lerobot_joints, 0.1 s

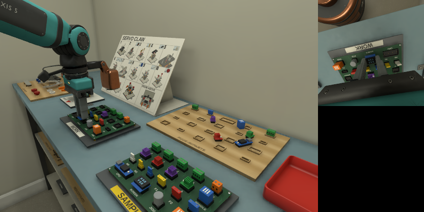R joints -14 -5 117 0 68 29, 565 130 49, 0 0 -100, 25 97 0, 27. Camera 216 -405 313, 77 52 -38, 56 -83 0
{"j1.pos": -14.4, "j2.pos": -5.1, "j3.pos": 117.0, "j4.pos": 0.1, "j5.pos": 67.8, "j6.pos": 29.1, "grip.pos": 24}

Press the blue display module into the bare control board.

{"j1.pos": -14.4, "j2.pos": -4.6, "j3.pos": 118.0, "j4.pos": 0.1, "j5.pos": 66.6, "j6.pos": 29.1, "grip.pos": 0}
